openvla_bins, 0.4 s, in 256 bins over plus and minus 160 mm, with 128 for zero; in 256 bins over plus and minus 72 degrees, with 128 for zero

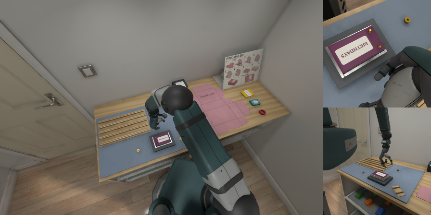R -5 123 922, 54 21 82, -59 78 19, 30, tips 15 16 125, 15 79 126, 6 43 74. Base. Head 26 57. Camera 955, 0 -54 -84

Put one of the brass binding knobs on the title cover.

126 111 142 141 142 159 58 128 131 128 128 124 128 128 128 128 128 128 128 128 128
